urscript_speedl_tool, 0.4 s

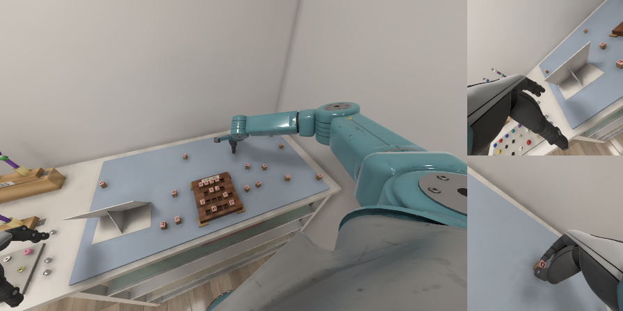R -2 518 564, 0 100 0, -9 0 100, 6, tips 15 31 124, 15 62 126, 7 44 74. L -421 392 74, 0 100 0, 40 0 -92, 96, tips 15 12 123, 21 -106 124, 4 -106 125. Base. Head -35 45. Camera 552, 0 71 71, 100 0 0

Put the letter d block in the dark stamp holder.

speedl(in_tool([0.000, 0.000, -0.011, 0.00, 0.00, 0.00]), a=5) # right
rq_move(255) # right
set_thumb([0.001, 0.030, -0.008]) # right
set_index([0.005, -0.033, -0.012]) # right
set_middle([0.000, 0.000, -0.012]) # right
speedl(in_tool([0.000, 0.000, 0.000, 0.00, 0.00, 0.00]), a=5) # left
rq_move(0) # left
set_thumb([0.000, 0.000, 0.000]) # left
set_index([0.000, 0.000, 0.000]) # left
set_middle([0.000, 0.000, 0.000]) # left
set_base([0.000, 0.000, 0.000])
set_head([0.00, 0.00])
